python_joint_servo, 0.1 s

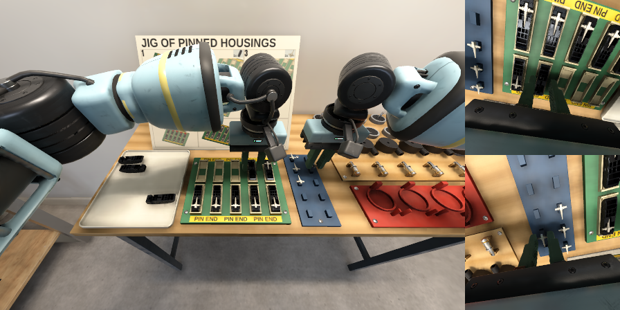R joints 129 46 -85 110 94 -96 -115, 500 -213 36, 0 0 -100, 2 100 0, 19. L joints 131 5 -88 87 -85 93 -98, 493 -49 36, 0 0 -100, -1 100 0, 25. Torso joints 263. Base. Head 0 48. Camera 236 0 356, 67 0 -74, 0 -100 0
right.servo_j([2.245, 0.810, -1.480, 1.917, 1.646, -1.680, -2.013])
right.gripper.move(0.019)
left.servo_j([2.287, 0.085, -1.529, 1.512, -1.482, 1.625, -1.702])
left.gripper.move(0.025)
torso.move(0.263)
base.move(0.000, 0.000, 0.000)
head.move(0.001, 0.830)

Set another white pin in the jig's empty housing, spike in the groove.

right.servo_j([2.268, 0.782, -1.465, 1.902, 1.671, -1.705, -1.830])
right.gripper.move(0.016)
left.servo_j([2.308, 0.149, -1.514, 1.591, -1.458, 1.642, -1.529])
head.move(0.000, 0.830)
